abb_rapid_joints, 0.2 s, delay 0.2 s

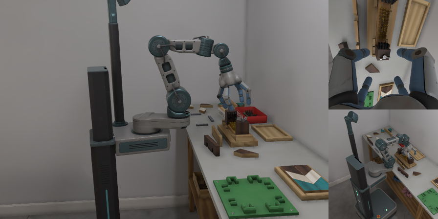R joints 28 -19 -26 130 7 60 33, 472 -147 1065, 27 -11 -96, 63 -74 26, 101, tips 0 -60 158, 61 0 157, 0 60 158, -60 0 157. Torso joints 584. Base. Camera -193 -1597 1407, 21 95 -22, 98 -22 -3
MoveAbsJ [28.5,-19.3,-26.5,129.8,7.0,60.2,32.7], vmax, fine, tool0;
g_MoveTo 100.6;
Set_thumb [0.0,-60.0,157.9];
Set_index [60.7,0.0,157.1];
Set_middle [0.0,59.6,157.8];
Set_ring [-60.4,0.0,157.2];
Set_torso [583.5];
Set_base [0.0,0.0,0.0];

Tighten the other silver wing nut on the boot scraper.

MoveAbsJ [23.1,-26.9,-52.5,141.8,24.0,56.7,20.3], vmax, fine, tool0;
g_MoveTo 101.2;
Set_thumb [0.0,-60.4,157.9];
Set_index [60.9,0.0,157.2];
Set_middle [0.0,60.2,157.7];
Set_ring [-60.6,0.0,157.3];
